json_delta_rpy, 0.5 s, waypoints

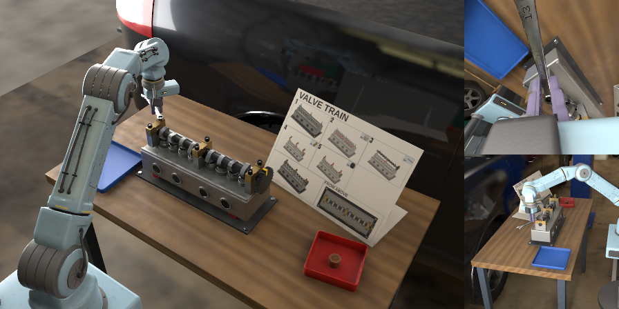R 639 237 191, -5 3 -100, 87 -49 -6, 12. Base. Camera -224 -666 1030, 63 44 -64, 57 -82 0

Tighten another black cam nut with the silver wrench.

{"arm": {"position": {"x": 8.7, "y": -4.7, "z": -0.9}, "rotation": {"roll": 0.1, "pitch": -0.6, "yaw": -15.3}, "grip": 0.00}}
